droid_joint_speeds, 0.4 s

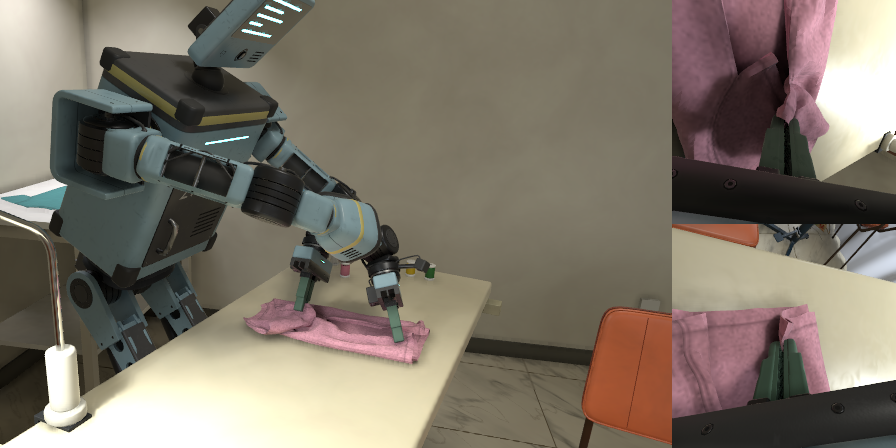R joints 106 -7 -116 60 -122 87 -116, 603 -42 785, 44 -50 -75, 10 -80 59, 2. L joints 73 26 -74 115 57 -65 73, 380 -43 803, 3 -58 -81, -10 -81 57, 3. Torso joints 412. Base. Camera 857 -1044 1303, -36 89 -27, 92 39 5

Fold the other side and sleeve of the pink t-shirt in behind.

[0.06, 0.14, 0.10, 0.14, 0.08, -0.03, 0.01, 1.00, 0.12, -0.15, 0.01, -0.03, 0.02, -0.20, 0.13, 1.00, 0.000, 0.000, 0.000, 0.000]
